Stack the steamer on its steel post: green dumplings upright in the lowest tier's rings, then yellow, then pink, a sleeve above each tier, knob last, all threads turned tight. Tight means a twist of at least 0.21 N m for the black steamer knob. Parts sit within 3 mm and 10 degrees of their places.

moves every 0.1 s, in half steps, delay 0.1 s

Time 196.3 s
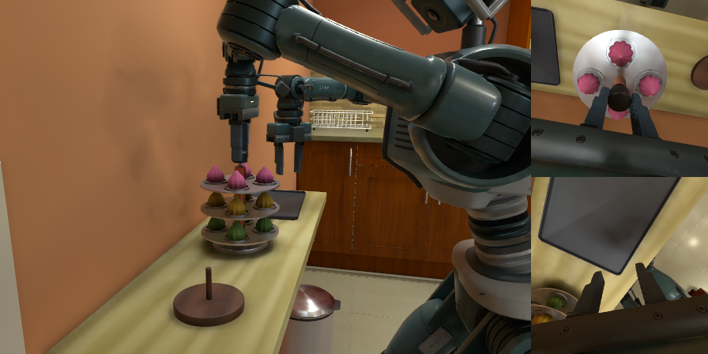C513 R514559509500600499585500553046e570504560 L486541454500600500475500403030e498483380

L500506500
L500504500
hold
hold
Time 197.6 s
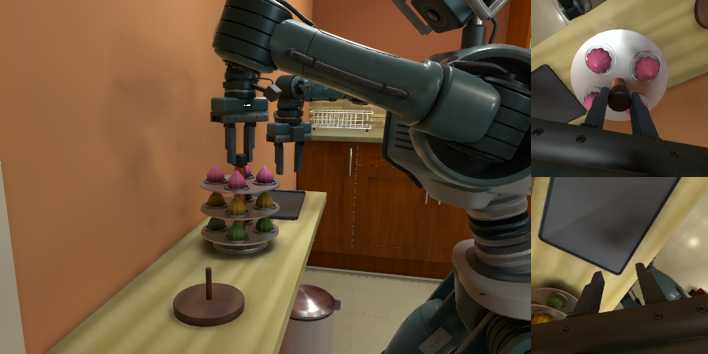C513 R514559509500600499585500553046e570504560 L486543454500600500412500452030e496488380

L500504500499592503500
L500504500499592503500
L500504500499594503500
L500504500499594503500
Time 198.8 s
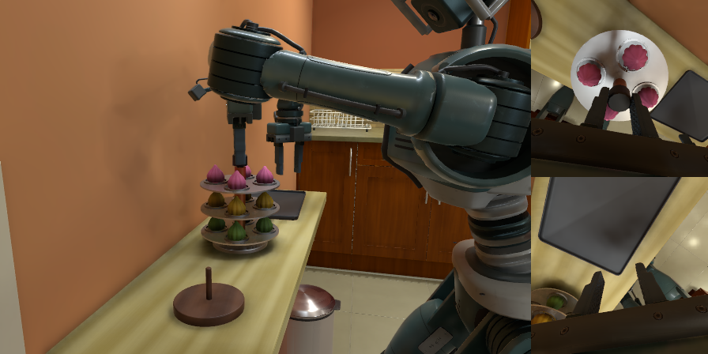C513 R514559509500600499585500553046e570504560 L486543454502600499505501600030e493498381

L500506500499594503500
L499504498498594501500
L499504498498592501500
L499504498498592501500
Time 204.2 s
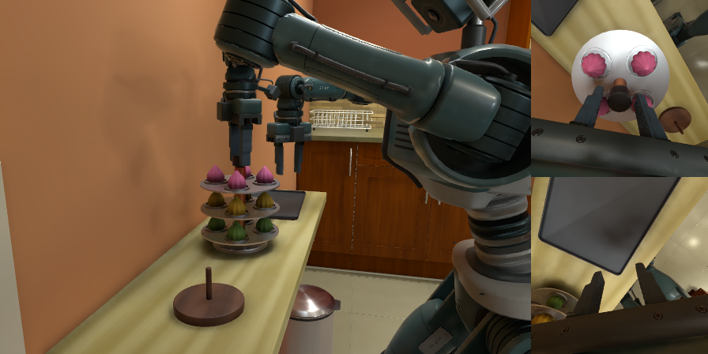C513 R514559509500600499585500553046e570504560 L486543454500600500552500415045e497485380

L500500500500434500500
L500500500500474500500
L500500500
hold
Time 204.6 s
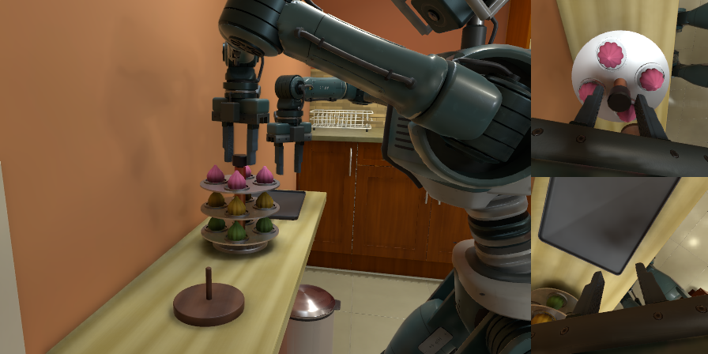C513 R514559509500600499585500553046e570504560 L486543454499600500586501449045e498482380

L500500500500500500481
hold
hold
hold
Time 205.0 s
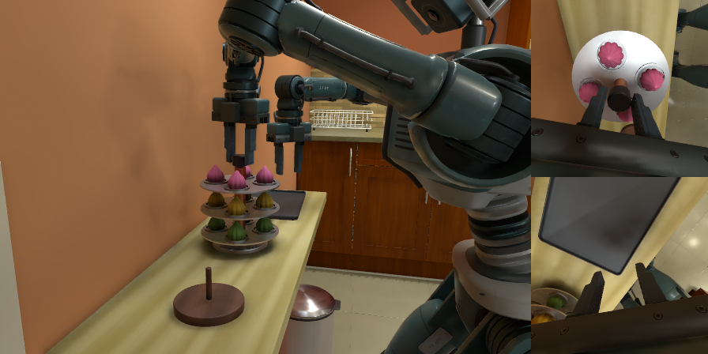C513 R514559509500600499585500553046e570504560 L486543454499600500586501450031e498482380

L500500500500504500500
L500502500500538500493
L500502500500580500504
L500504500498602501500
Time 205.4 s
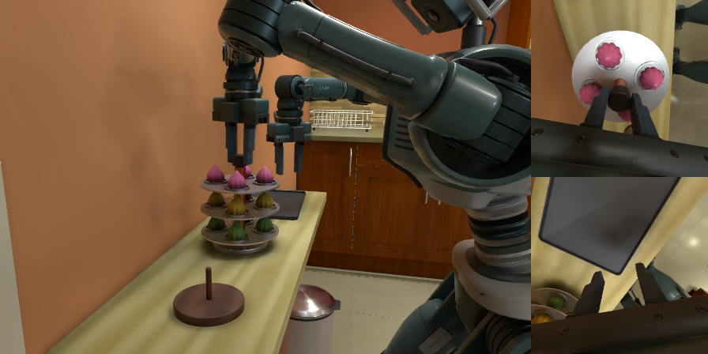C513 R514559509500600499585500553046e570504560 L486543454499600500580501439030e498482380

L500506500498606501500
L500506500498606501500
L500506500499606503500
L500506500499606503500
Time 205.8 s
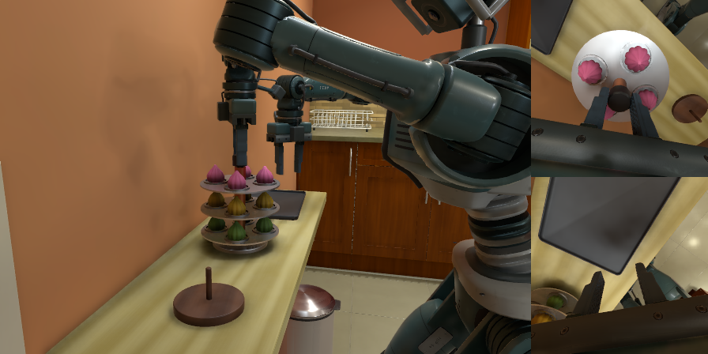C513 R514559509500600499585501553046e570504560 L486543454500600501512501401030e496487380

L500506500498608501500
L500506500498608501500
L500506500499608503500
L500506500499608503500
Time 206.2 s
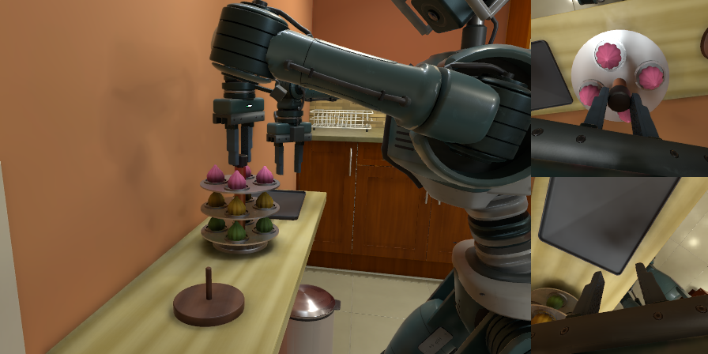C513 R514559509500600499585500553046e570504560 L486543454501600501428502431030e495492380

L500506500497606504500
L500506500497606504500e498508505
L500506500499608503500
L500506500499608503500
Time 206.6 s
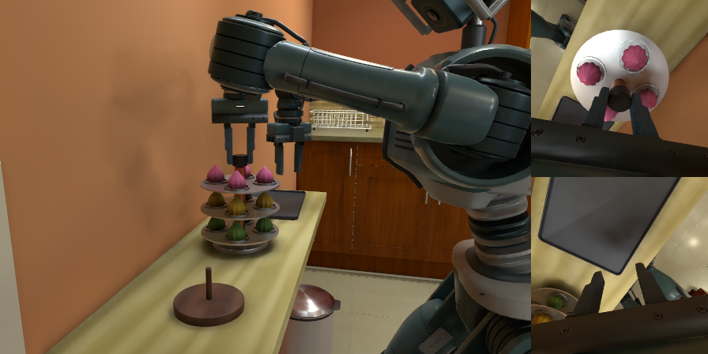C513 R514559509500600499585500553046e570504560 L486543454501600500400501505030e494495380

L500506500499608503500
L500506500499608503500
L500506500500608504500
L500506500500608504500
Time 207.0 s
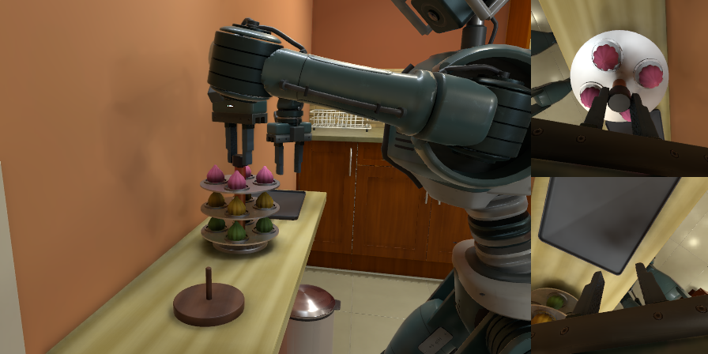C513 R514559509500600499585500553046e570504560 L486543454502600499428501570030e493497381

L500506500499608503500
L500506500501608502500
L500504500501606502500
L500504500499584503500
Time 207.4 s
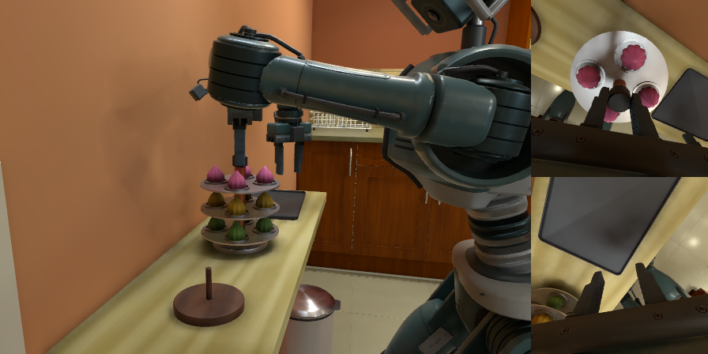C513 R514559509500600499585501553046e570504560 L486543454500600499513500599030e493500381

L500504500498552501500
L499502498500538500500
L499502498500536500500
L499502498498536501500
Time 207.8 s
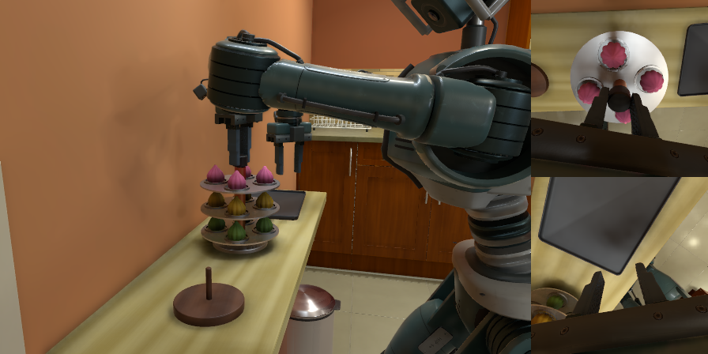C513 R514559509500600499585500553046e570504560 L486543454500600500552500586030e493501381

L499502498499536503500
L499500498499558503500e500496500
L499498498499586503513
L499498498499566503500
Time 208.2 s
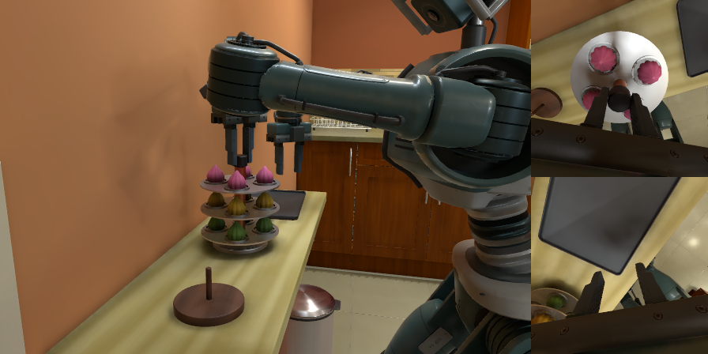C513 R514559509500600499585501553046e570504560 L486543454500600500581500558030e493501381

L499498498499526503500
R502500499
hold
hold
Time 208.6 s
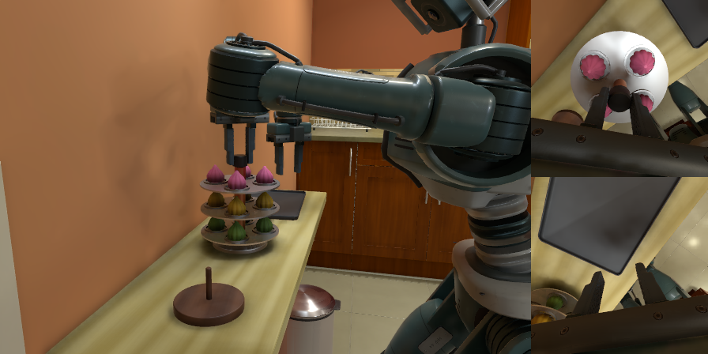C513 R514559509500600499585500553046e570504560 L486543454500600500592500540030e493501381

hold
hold
L501500502500498500500
L501500502500464500500
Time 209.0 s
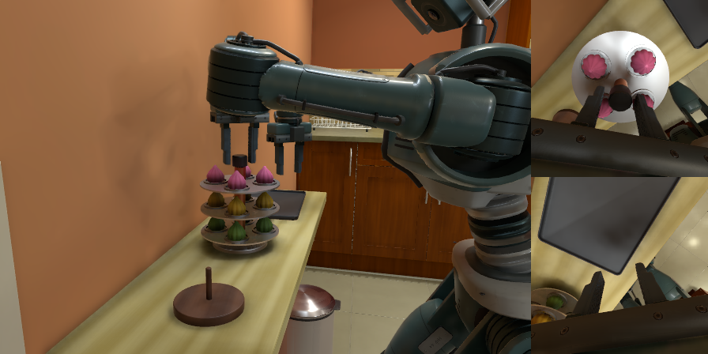C513 R514559509500600499585500553046e570504560 L486543454499600500591500540043e493501381

L500500500499420498500
L500500500501398497500
L500500500502394499500
L500500500500392500500
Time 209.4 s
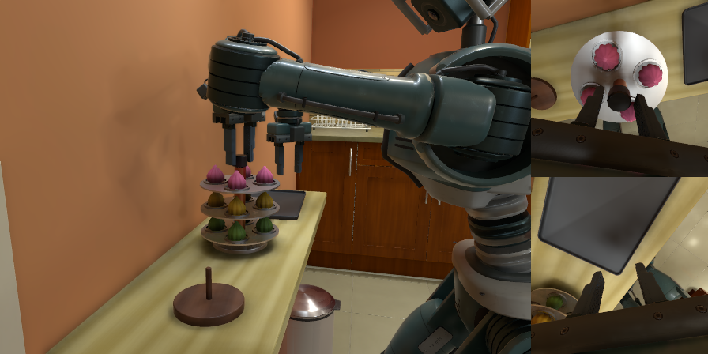C513 R514559509500600499585500553046e570504560 L486543454500600500553500585043e493500381

L500500500499392498500
L500500500501392497500e503486496
L500500500502394499500
L500500500502392499500
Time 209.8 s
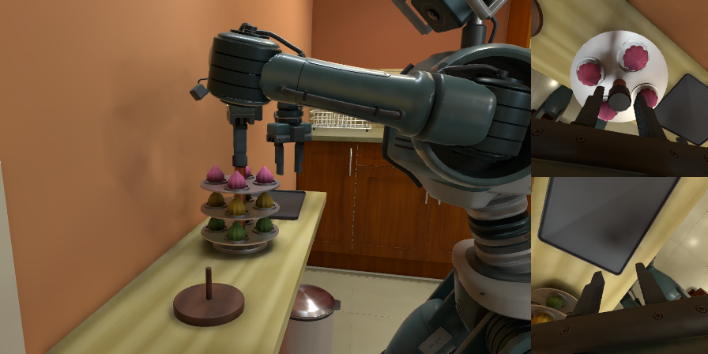C513 R514559509500600499585500553046e570504560 L486543454500600499473501596043e493498381

L500500500502394499500
L500500500502394499500
L500500500501394497500
L500500500499394498500
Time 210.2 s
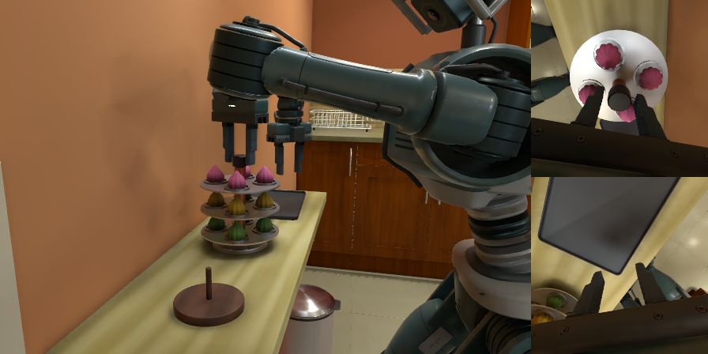C513 R514559509500600499585500553046e570504560 L486543454501600500407501537043e494496380

L500500500500392500500e504482500
L500500500502392499500
L500500500502394499500
L500502500501394497500
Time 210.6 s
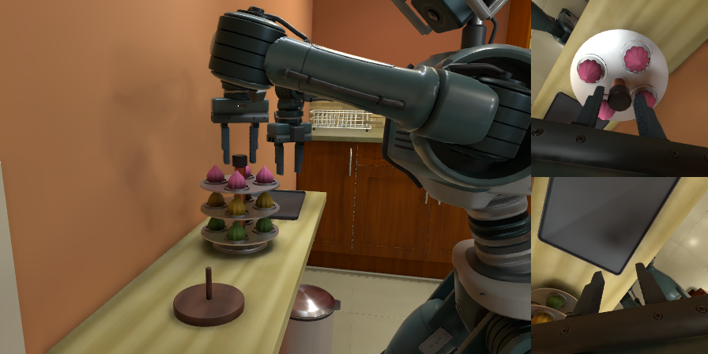C513 R514559509500600499585500553046e570504560 L486543454500600500410501457043e494492380

L501500502501392497500
L500498500500394500500
L500500500500394500500e506480499
L500500500502392499500
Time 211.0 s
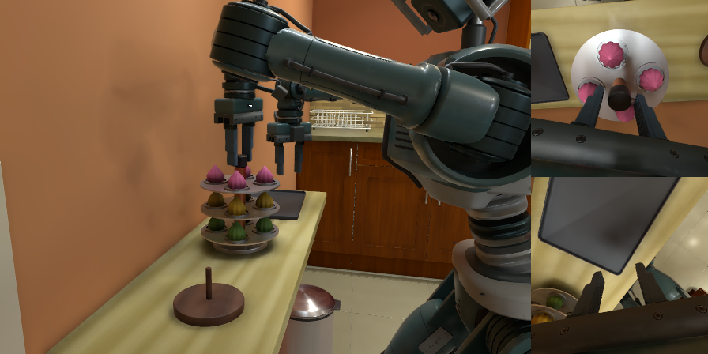C513 R514559509500600499585500553046e570504560 L486543454500600500470500405043e495489380

L500500500502392499500
L500500500501392497500
L500500500499394498500
L500500500500394500500
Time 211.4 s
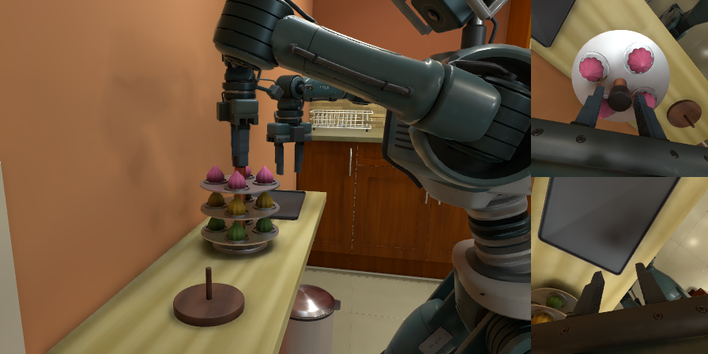C513 R514559509500600499585500553046e570504560 L486543454500600501540501408043e496486380

L500500500502396499500e510474502
L500500500502430499500
L500500500500472500500
hold
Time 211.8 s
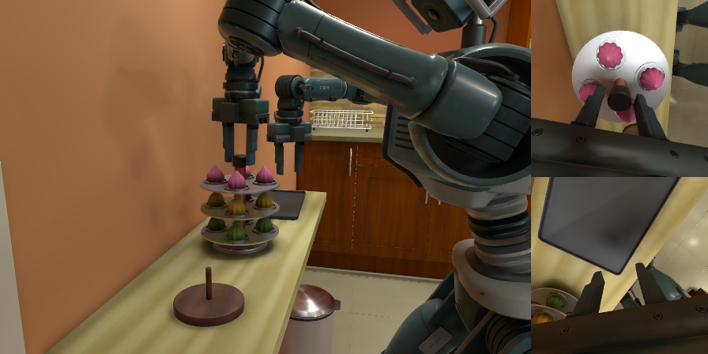C513 R514559509500600499585500553046e570504560 L486543454499600500586501449043e498482380

hold
L500498500500502500482
hold
L500500500
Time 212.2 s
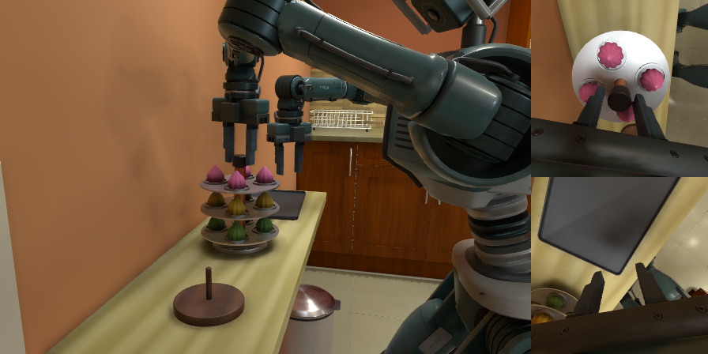C513 R514559509500600499585500553046e570504560 L486543454499600500586501449032e498482380

hold
L500500500500502500500
L500502500500536500493
L500504500500580500504
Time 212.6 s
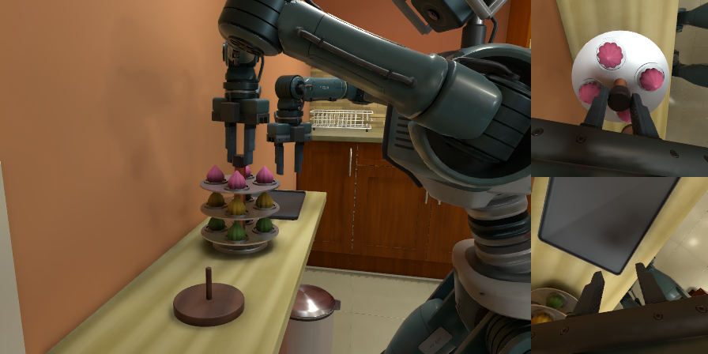C513 R514559509500600499585500553046e570504560 L486543454499600500584501445031e498482380

L500504500498602501500
L500506500498606501500
L500506500498608501500
L500508500499608503500
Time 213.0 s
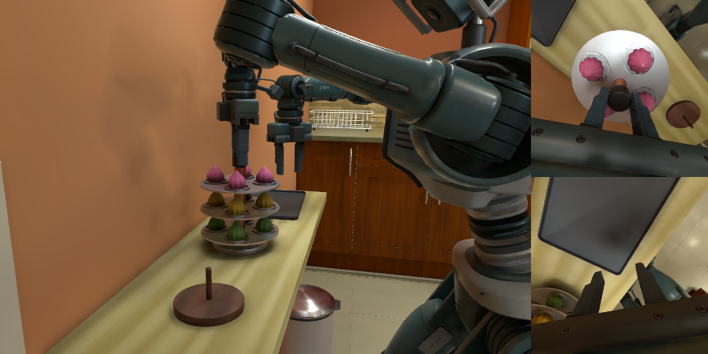C513 R514559509500600499585501553046e570504560 L486543454500600501513501401031e496487380

L500508500499608503500
L500508500498608501500
L500508500498608501500
L500508500499608503500
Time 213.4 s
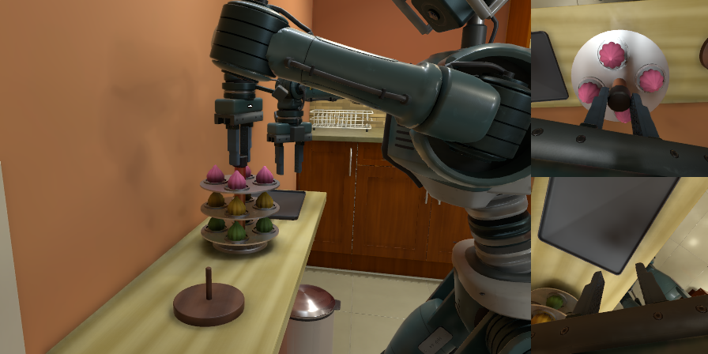C513 R515559509500600499585500553046e570504560 L486543454501600501436501423031e495491379

L500508500497608504500
L500508500497608504500
L500508500498608501500
L500506500498606501500
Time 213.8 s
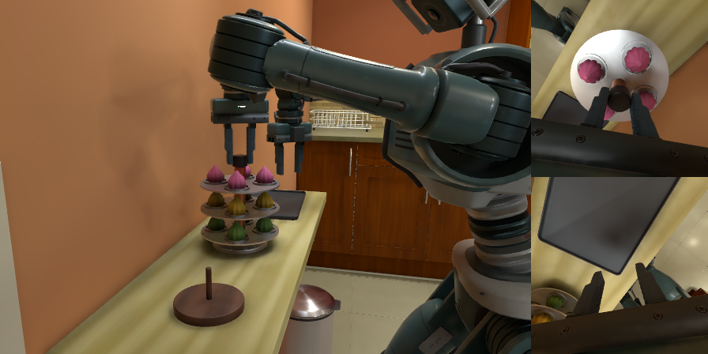C513 R515559509500600499585500553046e570504560 L486543454501600501400501494031e494495380

L500506500497608504500e499508503
L500506500497610504500
L500506500499608503500
L500506500499608503500
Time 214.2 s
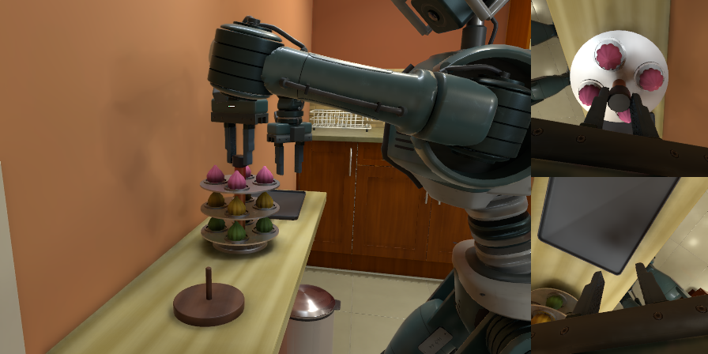C513 R515559509500600499585500553046e571504560 L486543454501600500428501570031e493497381

L500506500499608503500
L500506500501608502500
L502506499501608502500
L502506499499608503500
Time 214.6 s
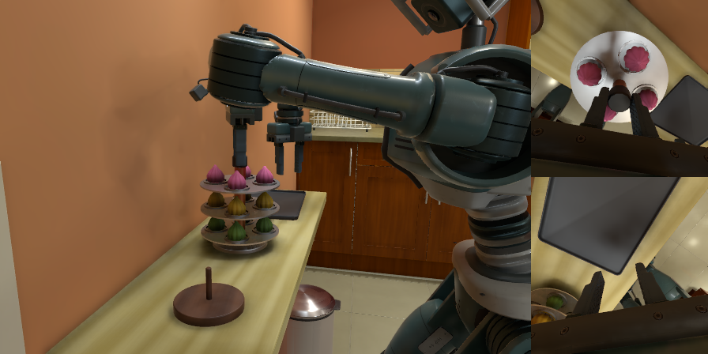C513 R514559509500600499585501553046e571504560 L486543454500600499502501600031e493499381

L502504499499608503500
L502502499498608501500
L501502497498608501500
L501500497498606501513e500500496
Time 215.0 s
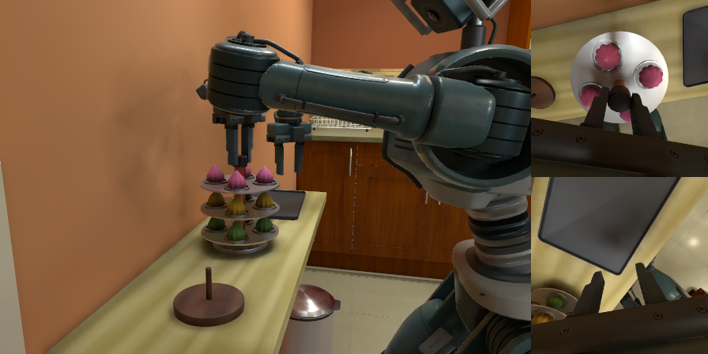C513 R514559509500600499585500553046e570504560 L486543454500600500568500574030e493501381

L501500497498570501500
L500500500499526503500
hold
L500500500500498500500
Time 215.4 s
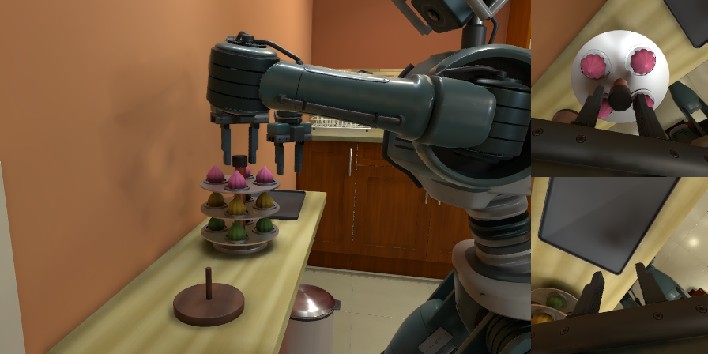C513 R514559509500600499585500553046e570504560 L486543454499600500592501540043e493501381

L500500500500462500500
L500500500500418500500
L500500500501398497500
L500500500501394497500
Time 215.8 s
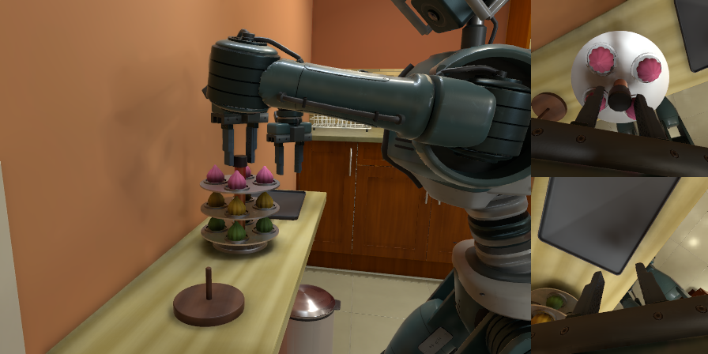C513 R514559509500600499585500553046e570504560 L486543454500600500561500579043e493500381

L500500500502394499500
L500500500502394499500
L500500500501392497500
L500500500501392497500
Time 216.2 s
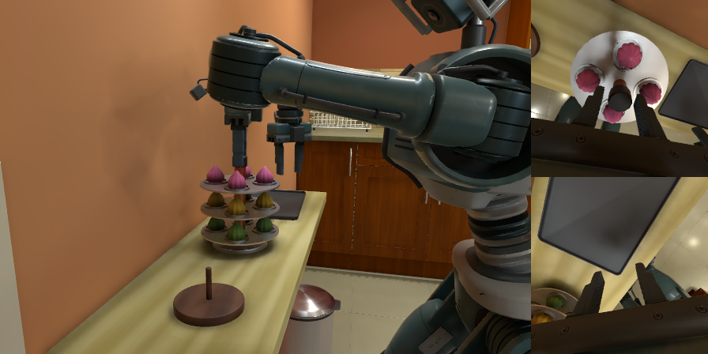C513 R514559509500600499585500553046e570504560 L486543454500600500483500599043e493499381

L500500500500394500500e504484498
L500500500500392500500
L501500502501394497500
L500500500501394497500
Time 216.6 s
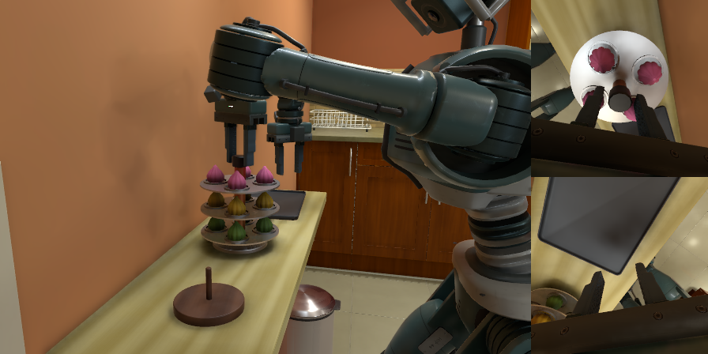C513 R515559509500600499585500553046e571504560 L486543454500600500422501563043e494496380

L500500500502392499500
L500500500500392500500
L500500500500392500500
L500500500502394499500e505480496
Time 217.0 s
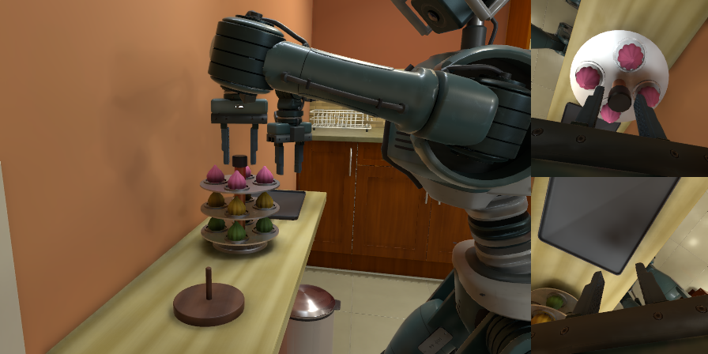C513 R514559509500600499585500553046e570504560 L486543454500600500403500476043e494494380

L500500500502394499500
L500498500502392499500
L500500500501394497500
L500500500501394497500
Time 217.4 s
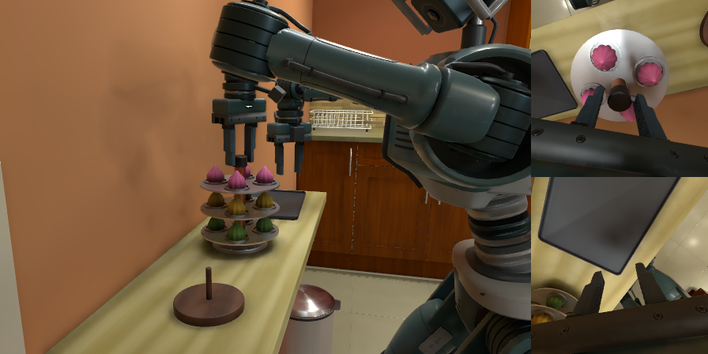C513 R514559509500600499585500553046e570504560 L486543454500600501451501413043e495490379

L500500500500392500500
L500500500500394500500
L500500500502392499500
L500500500502392499500
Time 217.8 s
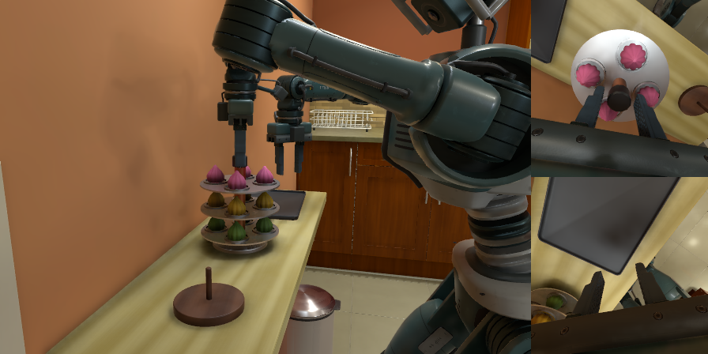C513 R514559509500600499585500553046e570504560 L486543454500600501520501402043e496487380

L500500500501392497500e509476505
L501500502501396497500
L500500500500430500500
L500500500500472500500
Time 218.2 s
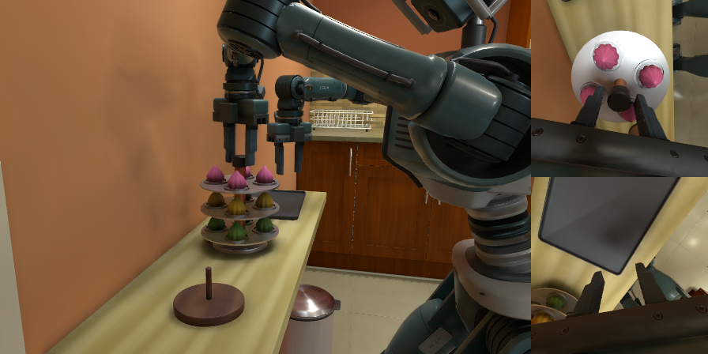C513 R514559509500600499585500553046e570504560 L486543454499600500585501448043e498482380

L500500500
hold
L500500500500502500460
L500500500500502500460
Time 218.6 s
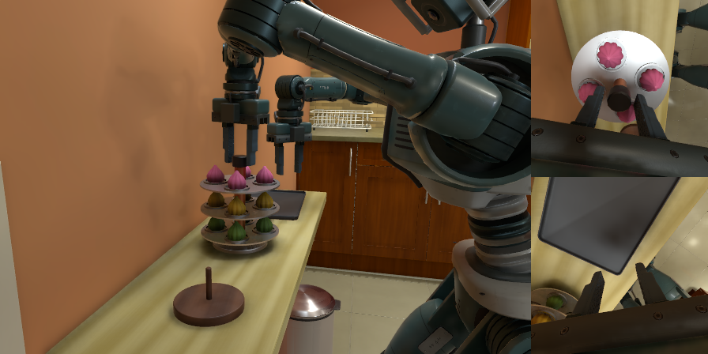C513 R514559509500600499585500553046e570504560 L486543454499600500586501449040e498482380

L500500500500500500460
hold
hold
L500506500
L500514500500504500500
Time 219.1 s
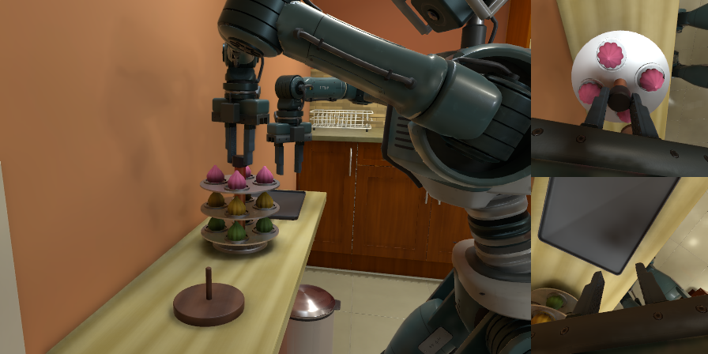C513 R514559509500600499585500553046e570504560 L486543454499600500586501449030e498482380

L500516500500538500500
L500516500500580500500
L500516500498602501500
L500516500498606501500
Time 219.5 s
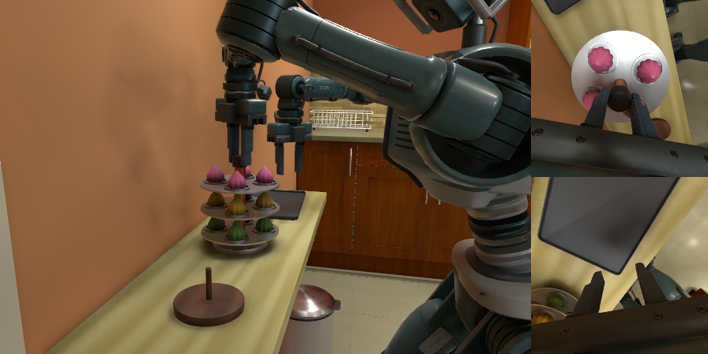C513 R515559509500600499585501553046e570504560 L486543454500600501551501414030e497485380

L500516500499608503500
L500516500499608503500
L500516500499608503500
L500516500499608503500
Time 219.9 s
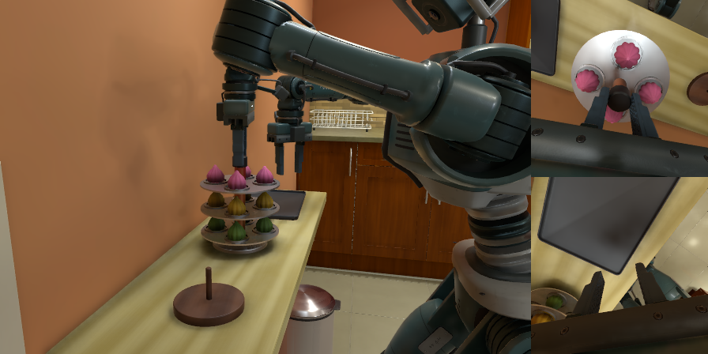C513 R515559509500600499585501553046e570504560 L486543454500600501473501404030e495489380

L500516500499608503500
L500516500498608501500
L500516500496608502500
L500516500497608504500e497512504
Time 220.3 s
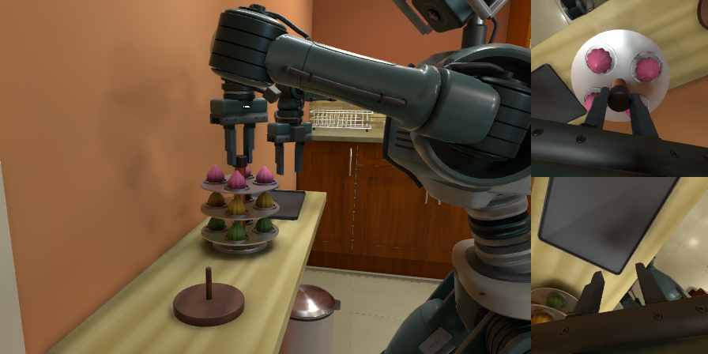C513 R515559509500600499585501553046e570504560 L486543454501600501411502454030e494493380

L500516500497608504500
L500514500497610504500
L500514500498610505500
L500514500498608505500
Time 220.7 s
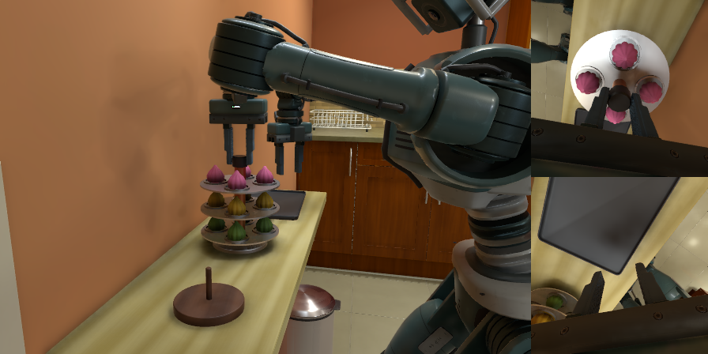C513 R515559509500600499585500553046e570504560 L486543454502600500403502524030e494495380

L500514500500608504500
L500514500500608504500
L500514500500608504500
L500514500500608504500
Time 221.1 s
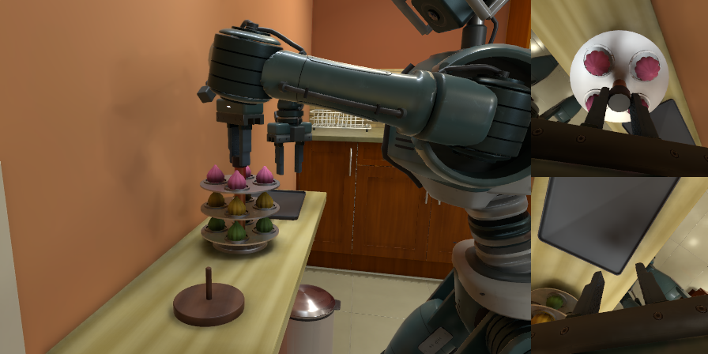C513 R515559509500600499585501553046e571504560 L486543454501600499451501587030e493497381

L500514500501608502500
L500514500501608502500
L500514500501608502500
L502514499499610503500
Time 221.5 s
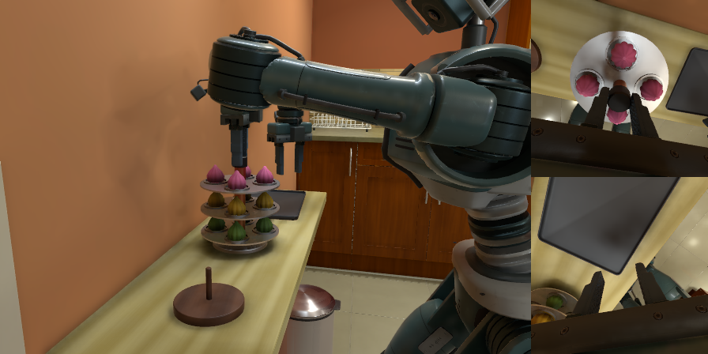C513 R515559509500600499585501553046e570504560 L486543454500600499530501595030e493499381

L502514499499608503500e498510496
L501514497498606501500e499506494
L501514497498572501500
L499514498498534501500
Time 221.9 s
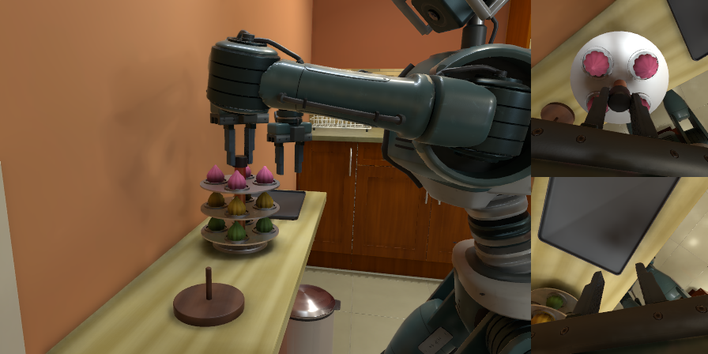C513 R515559509500600499585501553046e570504560 L486543454500600500590500544030e493501381

hold
hold
L501506497
L501500497498500501513
